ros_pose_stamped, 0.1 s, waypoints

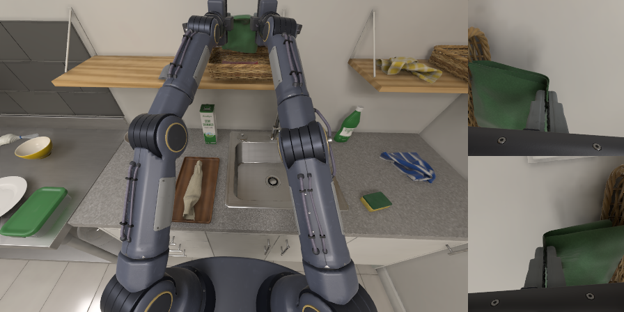R 817 -38 576, 97 22 -1, -1 0 -100, 3. L 816 69 575, 98 -20 -1, 1 0 100, 3. Base. Head 3 48. Camera 54 4 695, 67 3 -74, 5 -100 0
right_pose: {position: {x: 0.8171, y: -0.0378, z: 0.5756}, orientation: {x: -0.554, y: 0.444, z: -0.438, w: 0.551}}
right_gripper: {position: 0.0025}
left_pose: {position: {x: 0.8160, y: 0.0685, z: 0.5749}, orientation: {x: 0.551, y: 0.450, z: 0.445, w: 0.544}}
left_gripper: {position: 0.0032}
base: {forward: 0.0000, left: 0.0000, turn_left: 0.000}
head: {pan: 0.052, tilt: 0.835}

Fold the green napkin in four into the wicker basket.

right_pose: {position: {x: 0.8171, y: -0.0379, z: 0.5753}, orientation: {x: -0.555, y: 0.444, z: -0.438, w: 0.550}}
right_gripper: {position: 0.0001}
left_pose: {position: {x: 0.8157, y: 0.0686, z: 0.5749}, orientation: {x: 0.551, y: 0.450, z: 0.445, w: 0.544}}
left_gripper: {position: 0.0011}
head: {pan: 0.044, tilt: 0.820}
